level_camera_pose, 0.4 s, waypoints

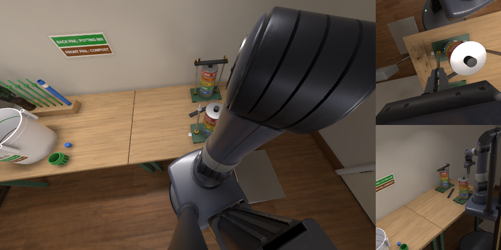R 224 461 379, 0 100 0, -98 0 -19, 7. Base. Head -23 61. Camera 1555, 0 87 49, 100 0 0
R556615345500600500402500481007 B500500500 E500500

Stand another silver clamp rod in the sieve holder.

R556615345500600500403500522000
